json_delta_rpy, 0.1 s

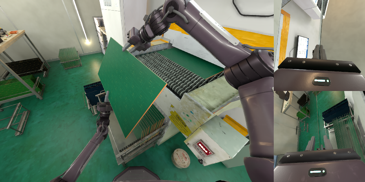R 655 35 1126, 41 66 -63, 38 -75 -54, 30. L 579 176 874, 64 -20 74, -38 75 53, 1. Base. Head -2 44. Camera 138 -2 1320, 71 -2 -70, -3 -100 0

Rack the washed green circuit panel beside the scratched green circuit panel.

{"right": {"grip": 0.00}, "left": {"grip": 0.00}}
